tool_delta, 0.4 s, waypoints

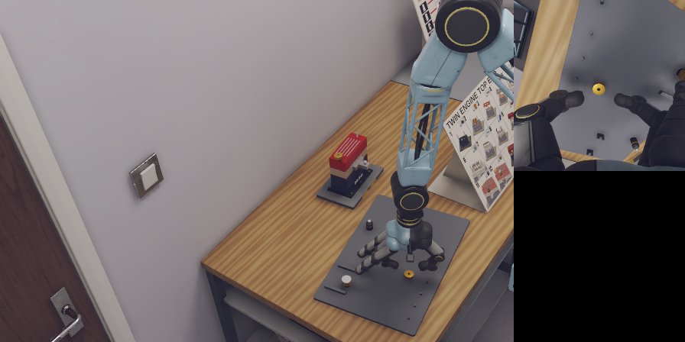R 204 1377 1163, 0 100 0, -98 0 18, 48, tips 0 -37 158, 30 124 157, 0 35 160, -30 123 159. Camera 1424, -9 65 76, 99 14 0

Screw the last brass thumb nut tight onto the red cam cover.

R500501510500500500491t500505500i500499501m500495500r500502498
